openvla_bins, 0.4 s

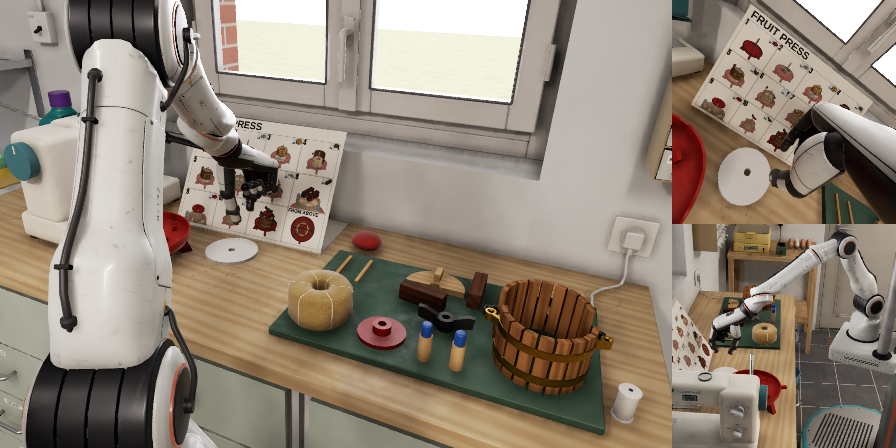R -212 -33 1159, -3 86 52, 37 -47 80, 22, tips 21 36 177, 22 96 178, 8 62 106, -14 57 94, -30 55 84. Base. Camera 582, 3 -91 -42

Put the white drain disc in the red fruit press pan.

117 152 156 142 149 123 41 128 128 128 128 128 128 128 128 128 128 128 128 128 128 128 128 128 128
